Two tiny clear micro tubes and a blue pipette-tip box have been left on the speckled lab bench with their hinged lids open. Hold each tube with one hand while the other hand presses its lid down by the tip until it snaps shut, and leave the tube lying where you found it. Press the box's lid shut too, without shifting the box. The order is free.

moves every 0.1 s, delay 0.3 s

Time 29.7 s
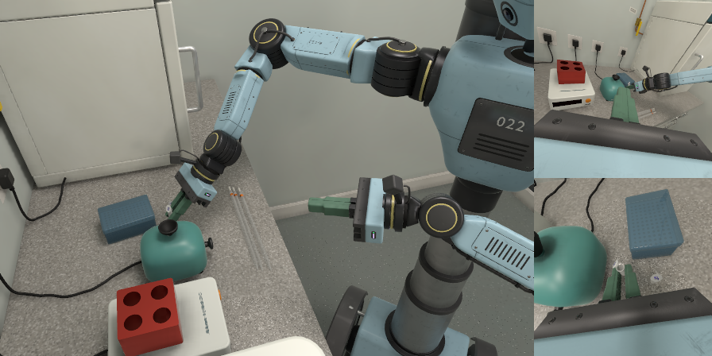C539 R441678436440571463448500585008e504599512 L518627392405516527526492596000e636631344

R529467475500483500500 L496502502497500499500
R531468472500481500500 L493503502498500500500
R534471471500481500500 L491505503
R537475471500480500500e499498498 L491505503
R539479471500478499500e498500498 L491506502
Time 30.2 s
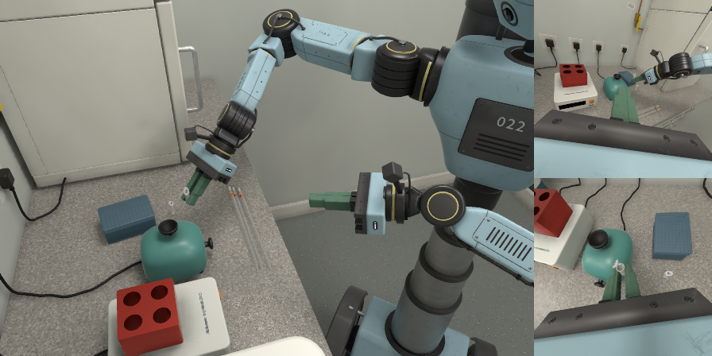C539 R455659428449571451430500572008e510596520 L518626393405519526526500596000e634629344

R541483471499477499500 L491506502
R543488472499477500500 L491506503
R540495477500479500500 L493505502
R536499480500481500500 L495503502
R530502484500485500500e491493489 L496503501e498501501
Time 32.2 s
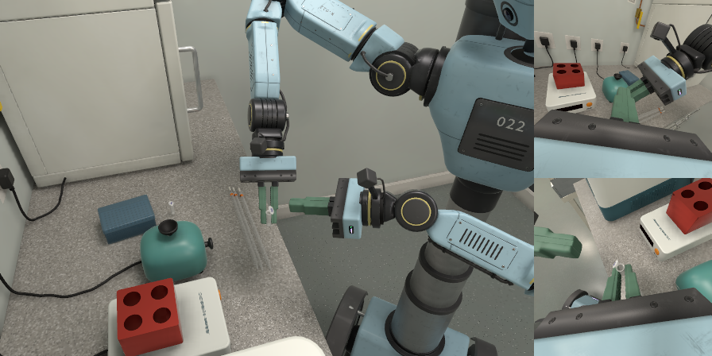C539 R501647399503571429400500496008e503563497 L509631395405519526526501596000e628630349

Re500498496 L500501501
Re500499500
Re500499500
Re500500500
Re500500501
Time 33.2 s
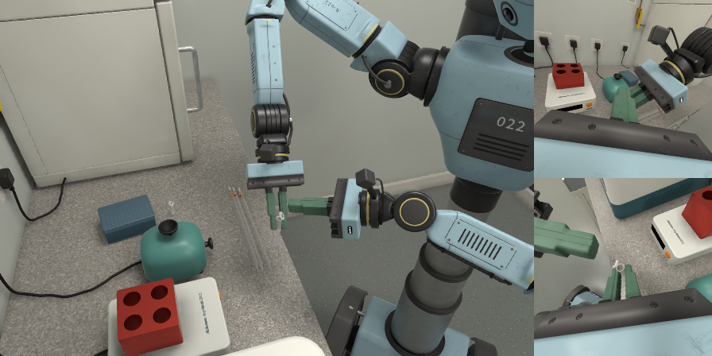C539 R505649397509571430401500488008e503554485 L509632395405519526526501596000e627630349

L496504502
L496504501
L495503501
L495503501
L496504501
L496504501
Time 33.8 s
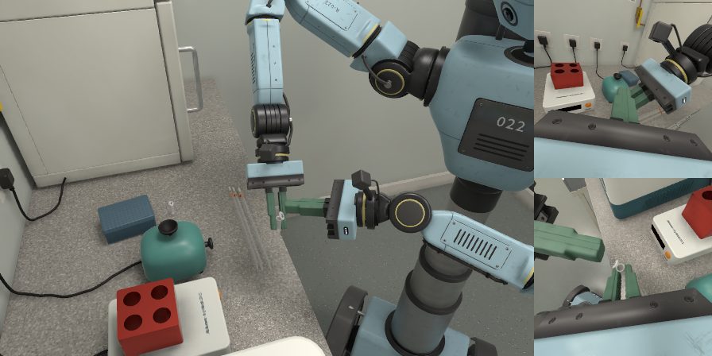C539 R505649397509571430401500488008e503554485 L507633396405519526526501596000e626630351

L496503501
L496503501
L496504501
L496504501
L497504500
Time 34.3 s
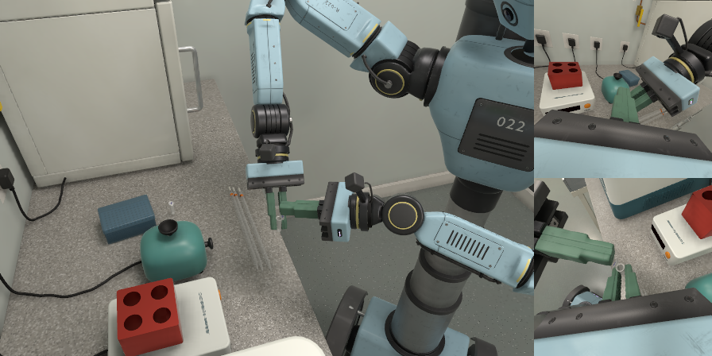C539 R505649397509571430401500488008e503554485 L505635396405519526526501596000e624631352

L497504500
L496503501
L496503501
L497504500
L498504500
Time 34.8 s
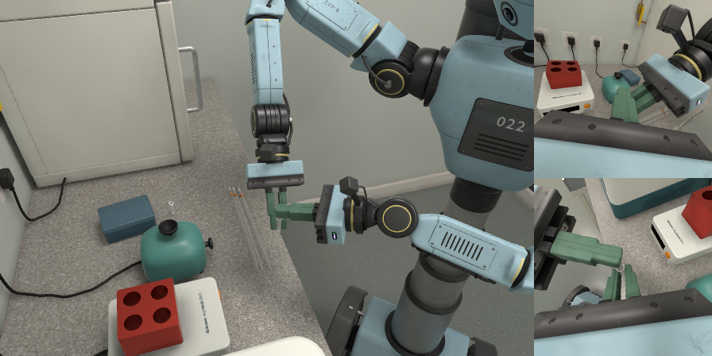C539 R505649397509571430401500488008e503554485 L503637397405519526526501596000e623631354

L499504500
L499505500
L499506500
L500507500
L500508500
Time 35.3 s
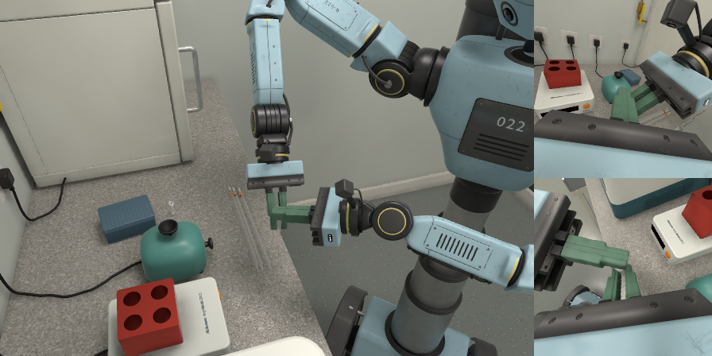C539 R505649397509571430401500488008e503554485 L501638397405519526526501596000e622632355

L500509500
L500510500
L500509500
L500510499
R500500500500500500500 L500500500500500500500
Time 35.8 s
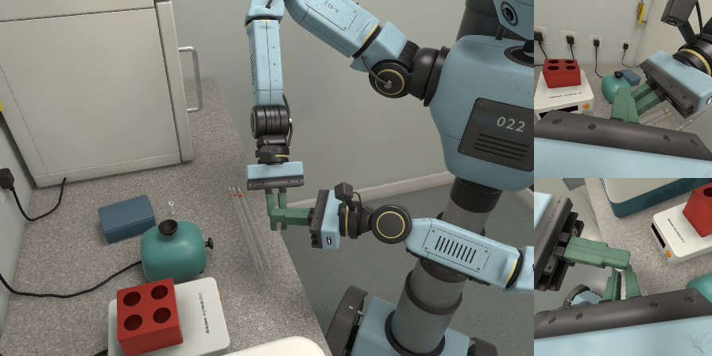C539 R505649397509571430401500488008e502554485 L501640397405518526526501596000e622633356

L500500500500500499500
hold
hold
hold
hold
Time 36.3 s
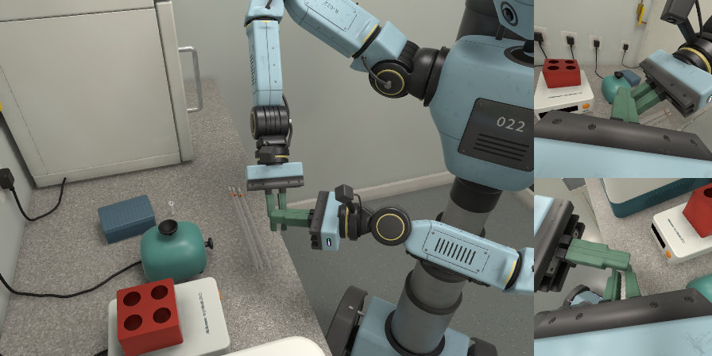C539 R505649397509571430401500488008e502554485 L501640397405517526527501596000e623634356

L501495499499499498500
L501488499
L502484500500500500500
L502486500
L502491499
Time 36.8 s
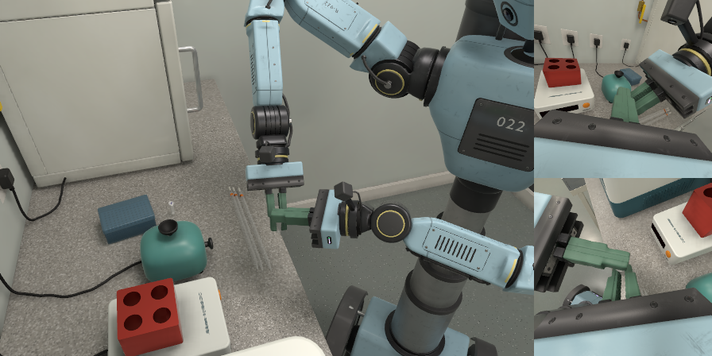C539 R505649397509571430401500488008e502554485 L501639397405519525526501597000e622632356

hold
hold
hold
R498503502500501500500e495518518 L501500500
R495506503500502500500e492536533 L503498499
R485503506500507500500e496537536 L507496499
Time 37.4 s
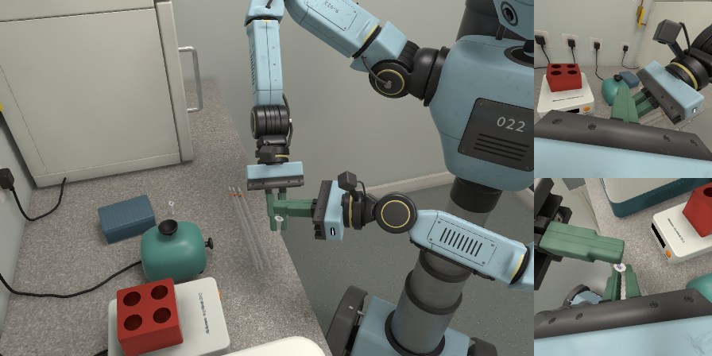C539 R505650397509571430401500488008e502554485 L502634397405519525526501597000e622629353

R474498511500514500500e504522531 L510494498
R462492517500520500500e511509529 L514494496
R453489523500524500500 L515492495500500500510
R449493527500526500500 L515492496500500500508
R449501529500526501500 L513493497500500500514
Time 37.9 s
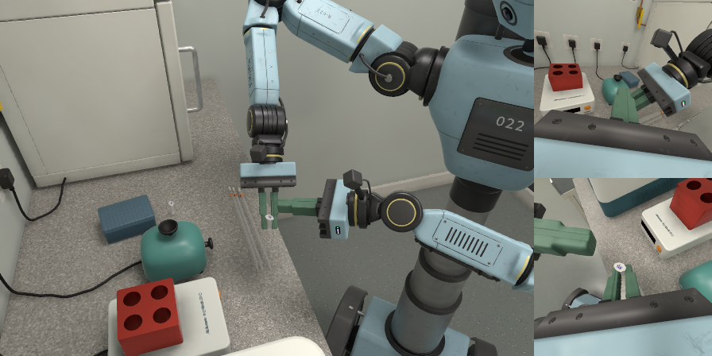C539 R499651400501571430400501499008e501567499 L505633396405519525526501597000e624630352

R450509530500526501500 L511496497
R453515531500525500500 L508497497500500500511
R456521531500524500500 L505498499
R459526531500523501500 L503499499500500500510
R463530531500521501500 L503499499
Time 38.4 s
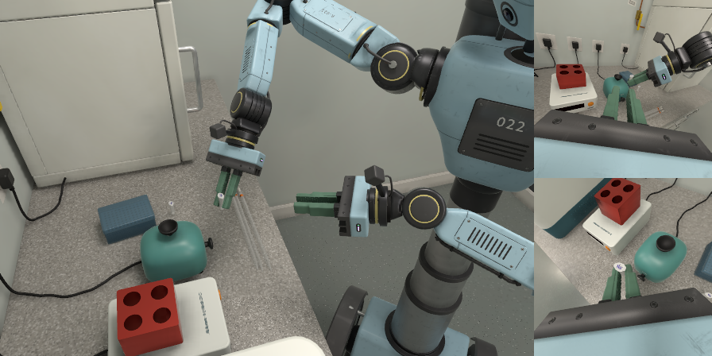C539 R473649414469571437410500544008e507573511 L512629394405519525526501597014e630629347

R466534530500520500500 L503499499500500500511
R468535526500518500500 L503499499
R471535519500515500500 L502499499500500500508
R475532508500510500500 L502499499
R479529498 L502499500500500500505
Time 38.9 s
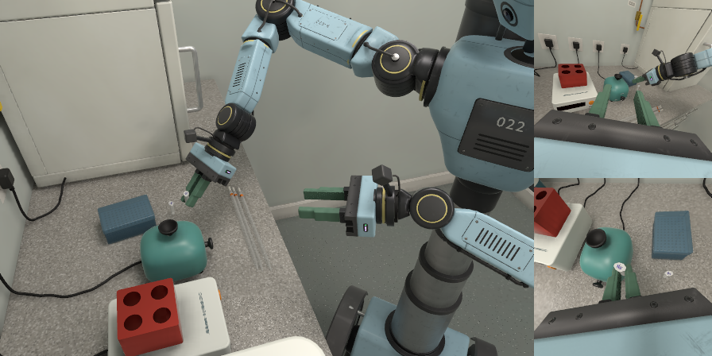C539 R451664431446571455436500577008e505583513 L515628393405519525526501597045e632629346

R486526495 L502499500
R492522496500501500500 L502499499
R497515498
R499509499e499509499 Le500499500
hold
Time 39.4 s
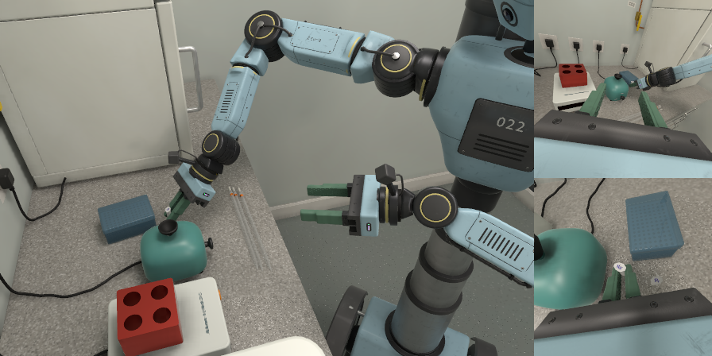C539 R438681435440571463448500585008e499594505 L516628393405519525526501597058e633629345

L500500501500500500503
hold
L500500500
hold
hold
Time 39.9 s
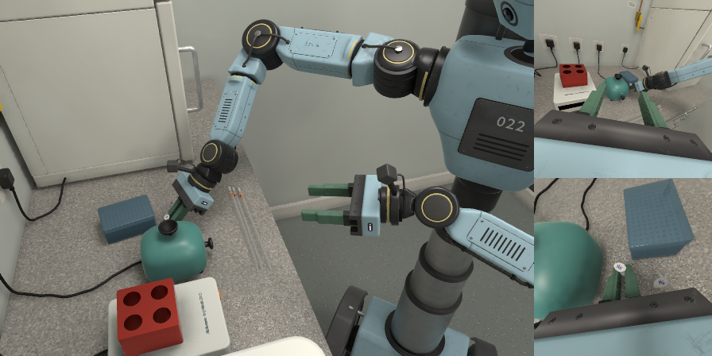C539 R437685434439571463449500586008e498598504 L516628393405519525526501597061e633629345

R500501500
R500502500
R500503500e501505501 Le500500500
R500503500e501505501
R500502499e501505500
R501504500501499500500e501504500
R500503500e501503500
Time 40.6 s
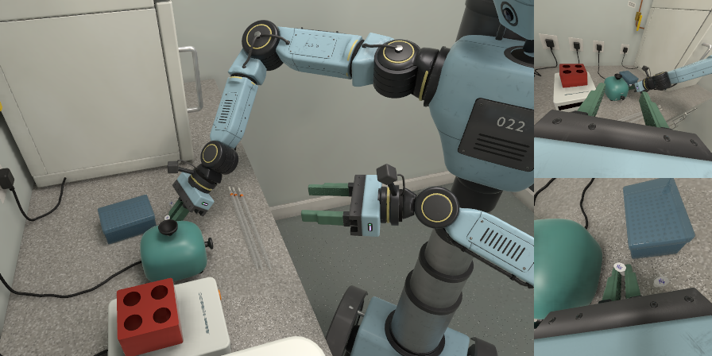C539 R438686434439571464449500586008e498598504 L516628393405519525526501597061e633629345

R499503501e501502499
R500504501e502507502 Le500500501
R500500500e500500500 Le500500500
hold
hold
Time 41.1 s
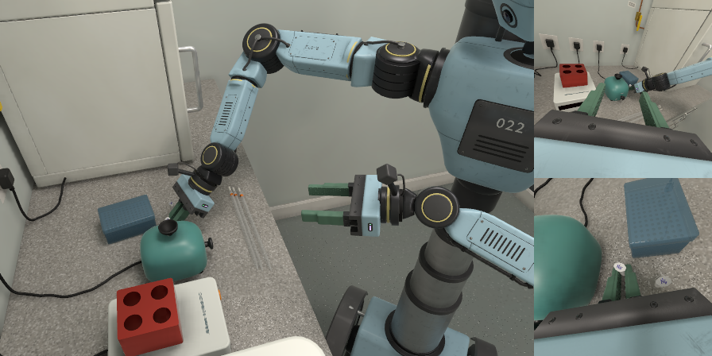C539 R438687434440571463448500585008e498600504 L516627393405519525526501597061e633629345

hold
hold
hold
R500500500500500500519
hold
hold
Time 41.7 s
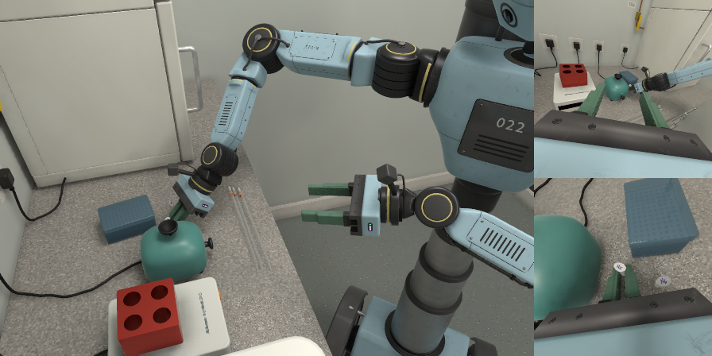C539 R438687434440571463448500585008e498600504 L516628393405519525526501597061e633629345

hold
R500500501
R502498502
R506495503
R511489506
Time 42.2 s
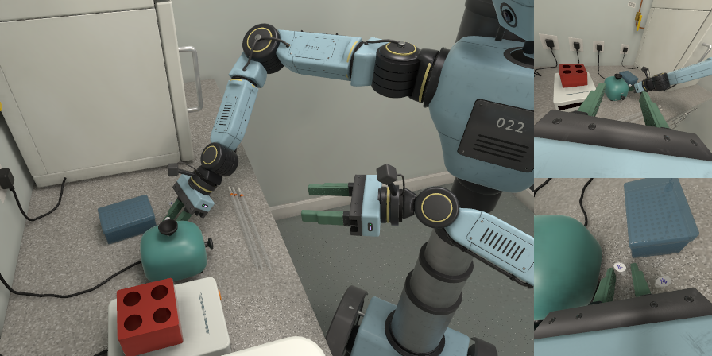C539 R438688434440571463448500585027e498600504 L516628393405519525526501597061e633629345

R514483509
R517476511
R518470511500500500507
R518464511
R518460511500500500507
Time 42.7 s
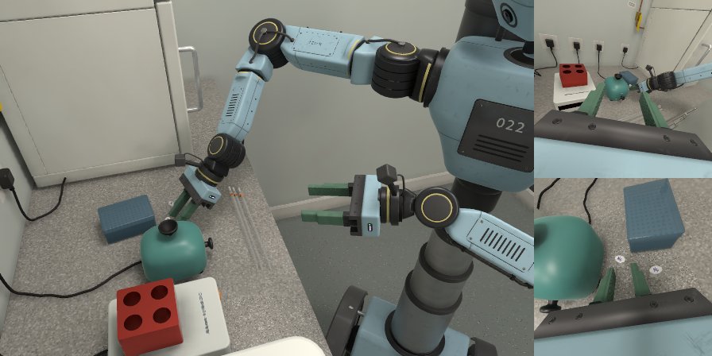C539 R443682437440571463448500585027e502599510 L516628393405519525526501597061e633629345

R517460510e524492523
R514464508500500500503
R510473506
R506484504
R503493501
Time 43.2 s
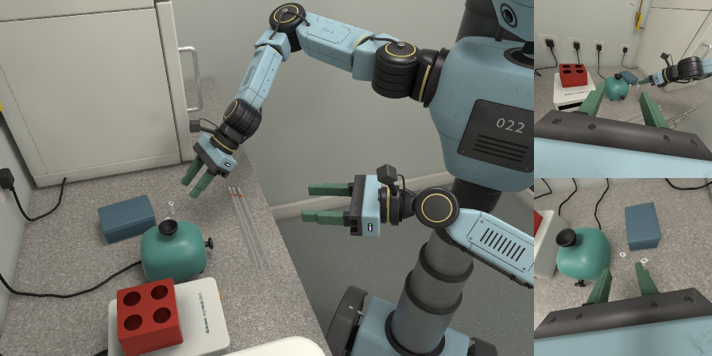C539 R453661443439571463448500585045e515594524 L516628393405519525526501597061e633629345

R500498500
hold
hold
hold
hold
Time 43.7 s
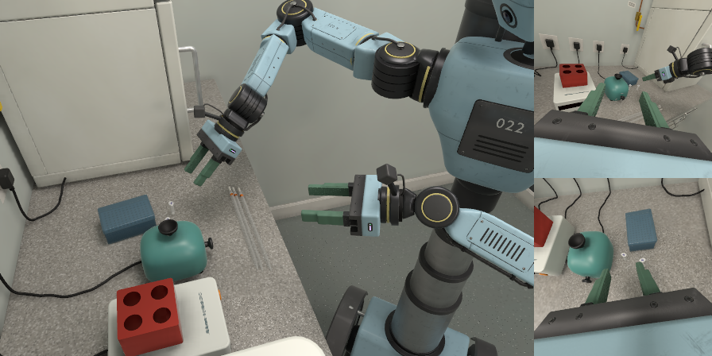C539 R455655444439571464448500585045e519592528 L516628393405519525526501597061e633629345

hold
hold
hold
hold
hold
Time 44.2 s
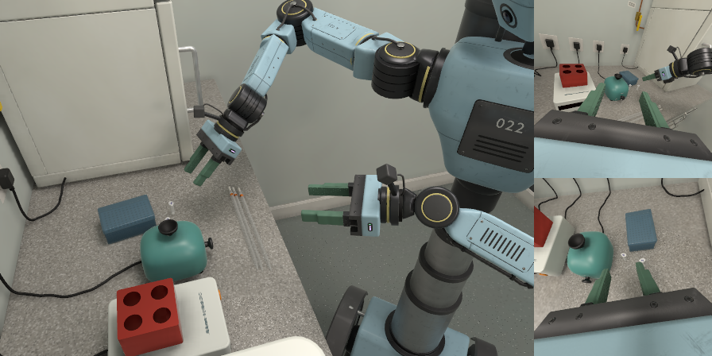C539 R455655444439571464448500585045e519592528 L516628393405519525526501597061e633629345

hold
hold
hold
hold
hold
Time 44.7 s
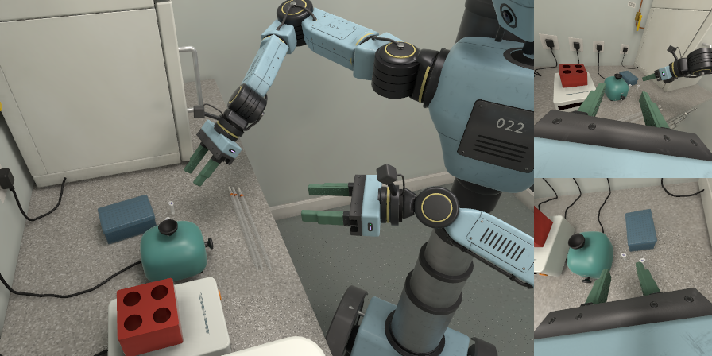C539 R455655444439571464448500585045e519592528 L516628393405519525526501597061e633629345

done
